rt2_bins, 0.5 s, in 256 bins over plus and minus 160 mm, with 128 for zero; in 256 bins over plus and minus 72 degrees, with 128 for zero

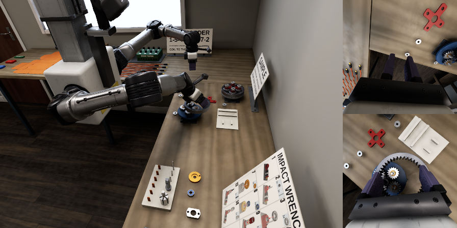R 517 105 131, 38 43 -82, 76 -65 1, 85. L 447 391 179, 0 0 -100, 18 -98 0, 26. Base. Camera 623 -770 727, -22 76 -61, 97 22 -8

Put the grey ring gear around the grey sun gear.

0 97 150 123 128 127 122 1 128 128 128 128 128 128 185 128 128 128
